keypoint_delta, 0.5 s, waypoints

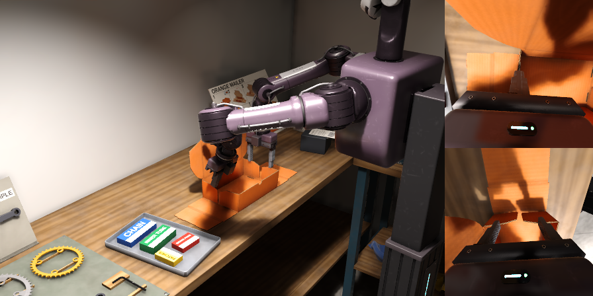R 151 836 1765, 0 100 0, 79 0 -61, 83. L -20 839 1589, -27 94 22, 64 0 77, 0. Base. Camera 1770, 0 41 91, 100 -1 0

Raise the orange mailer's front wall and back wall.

R503516498513500491485502513 L471478474527510477527510477 B500500500
